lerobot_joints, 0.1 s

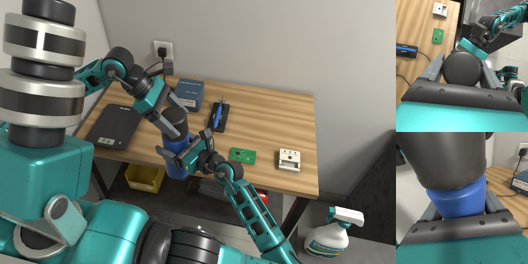R joints 10 47 -24 127 -90 33 -38, 410 -71 1029, 42 89 -14, 90 -43 0, 77. L joints 79 13 -57 100 -92 82 -7, 400 -104 1131, 0 -64 -77, -100 0 0, 73. Torso joints 221. Camera -86 -272 1668, 65 15 -75, 23 -97 0
{"right_j1.pos": 10.3, "right_j2.pos": 47.0, "right_j3.pos": -23.7, "right_j4.pos": 127.1, "right_j5.pos": -89.9, "right_j6.pos": 33.1, "right_j7.pos": -38.1, "right_grip.pos": 81, "left_j1.pos": 78.7, "left_j2.pos": 12.9, "left_j3.pos": -57.3, "left_j4.pos": 100.3, "left_j5.pos": -91.7, "left_j6.pos": 81.8, "left_j7.pos": -6.6, "left_grip.pos": 78, "t1.pos": 220.8}

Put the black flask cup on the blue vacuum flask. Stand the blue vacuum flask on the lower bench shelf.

{"right_j1.pos": 10.4, "right_j2.pos": 47.1, "right_j3.pos": -23.6, "right_j4.pos": 127.2, "right_j5.pos": -89.7, "right_j6.pos": 33.2, "right_j7.pos": -38.1, "right_grip.pos": 71, "left_j1.pos": 78.2, "left_j2.pos": 13.1, "left_j3.pos": -57.2, "left_j4.pos": 100.6, "left_j5.pos": -91.8, "left_j6.pos": 81.4, "left_j7.pos": -6.7, "left_grip.pos": 96, "t1.pos": 221.0}
